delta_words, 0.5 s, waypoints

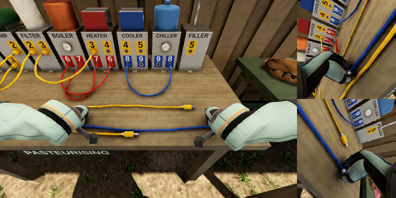R 221 377 241, 34 94 6, -1 -6 100, 21, tips 12 22 104, 18 56 105, 4 55 105. L -236 377 248, -35 94 5, 0 5 -100, 21, tips 12 -23 104, 18 -56 105, 3 -56 105. Base. Head 0 27. Camera 391, 0 71 70, 100 0 0

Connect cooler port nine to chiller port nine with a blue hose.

R down 1 away 1 tipaway 0 close 10t501502500i500494500m500496499 L left 1 down 2 tipaway 0 close 11t501498500i500507501m501504500 E500500
